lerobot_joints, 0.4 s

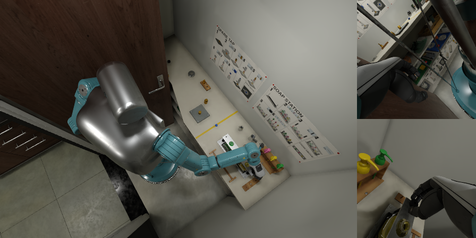R joints 8 25 38 87 -22 -96 70, 264 -663 988, -1 -3 -100, -42 -91 4, 19, tips 13 28 124, 24 61 125, 6 63 126. L joints -42 14 -9 105 41 -29 -53, 144 173 795, 3 -3 -100, -76 65 -4, 45, tips 15 -17 124, 24 -76 125, 7 -77 125. Torso joints 482. Base. Camera -69 -372 2169, 26 22 -94, 60 -80 -2
{"right_j1.pos": 8.0, "right_j2.pos": 25.2, "right_j3.pos": 37.5, "right_j4.pos": 87.5, "right_j5.pos": -21.9, "right_j6.pos": -96.3, "right_j7.pos": 69.9, "right_grip.pos": 20, "right_thumb_x.pos": 13.2, "right_thumb_y.pos": 28.0, "right_thumb_z.pos": 123.8, "right_index_x.pos": 23.5, "right_index_y.pos": 61.4, "right_index_z.pos": 125.3, "right_middle_x.pos": 5.8, "right_middle_y.pos": 62.8, "right_middle_z.pos": 125.8, "left_j1.pos": -41.7, "left_j2.pos": 14.5, "left_j3.pos": -9.2, "left_j4.pos": 105.2, "left_j5.pos": 40.5, "left_j6.pos": -28.9, "left_j7.pos": -53.4, "left_grip.pos": 46, "left_thumb_x.pos": 15.2, "left_thumb_y.pos": -17.0, "left_thumb_z.pos": 124.1, "left_index_x.pos": 23.5, "left_index_y.pos": -76.4, "left_index_z.pos": 125.4, "left_middle_x.pos": 6.6, "left_middle_y.pos": -76.8, "left_middle_z.pos": 125.1, "t1.pos": 481.6, "forward.pos": 0.0, "left.pos": 0.0, "turn_left.pos": 0.0}

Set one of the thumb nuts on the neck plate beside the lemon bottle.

{"right_j1.pos": 8.2, "right_j2.pos": 25.6, "right_j3.pos": 37.7, "right_j4.pos": 88.9, "right_j5.pos": -21.8, "right_j6.pos": -98.0, "right_j7.pos": 69.0, "right_grip.pos": 35, "right_thumb_x.pos": 14.1, "right_thumb_y.pos": 19.8, "right_thumb_z.pos": 123.7, "right_index_x.pos": 23.6, "right_index_y.pos": 73.1, "right_index_z.pos": 125.2, "right_middle_x.pos": 5.8, "right_middle_y.pos": 74.3, "right_middle_z.pos": 124.9, "left_j1.pos": -41.7, "left_j2.pos": 14.5, "left_j3.pos": -9.2, "left_j4.pos": 105.1, "left_j5.pos": 40.6, "left_j6.pos": -28.9, "left_j7.pos": -53.4, "left_grip.pos": 47, "left_thumb_x.pos": 15.3, "left_thumb_y.pos": -16.9, "left_thumb_z.pos": 124.1, "left_index_x.pos": 23.5, "left_index_y.pos": -77.1, "left_index_z.pos": 124.7, "left_middle_x.pos": 6.6, "left_middle_y.pos": -76.8, "left_middle_z.pos": 125.1, "t1.pos": 481.6, "forward.pos": -0.1, "left.pos": -0.1, "turn_left.pos": 0.0}
